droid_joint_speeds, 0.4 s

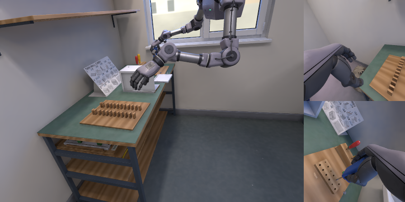R joints -6 53 82 47 -35 -13, 463 -644 1021, 12 -27 -96, 99 11 9, 35, tips 15 20 124, 22 69 125, 5 69 125, -13 67 122, -32 64 110. L joints 0 24 105 -3 -55 60, 541 433 1095, 42 -13 -90, -71 -66 -24, 65, tips 15 -6 124, 24 -87 125, 5 -87 125, -14 -86 122, -36 -87 109. Torso joints 656. Base. Camera 426 1240 1417, 7 -88 -47, -99 -2 -11

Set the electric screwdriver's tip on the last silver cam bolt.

[0.02, -0.02, -0.03, 0.01, 0.00, -0.04, 0.79, 0.000, 0.000, 0.000, 0.000, 0.000, 0.002, 0.000, 0.000, 0.000, 0.000, 0.000, 0.000, 0.000, 0.000, 0.000, 0.00, 0.00, 0.00, 0.00, 0.00, 0.00, 0.32, 0.000, 0.000, 0.000, 0.000, 0.000, 0.000, 0.000, 0.000, 0.000, 0.000, 0.000, 0.000, 0.000, 0.000, 0.000, 0.000, 0.000, 0.000, 0.000]
